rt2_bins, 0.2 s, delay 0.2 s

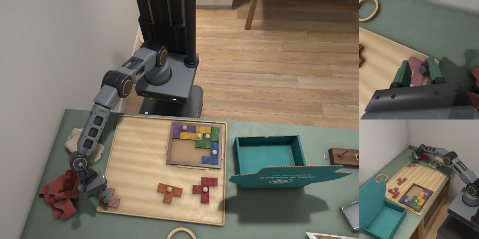R 774 -21 79, 55 47 -69, 64 -76 0, 40. Base. Camera 806 371 1066, -41 -15 -90, -23 97 -6

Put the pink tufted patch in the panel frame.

0 128 129 121 128 126 126 146 128 128 128
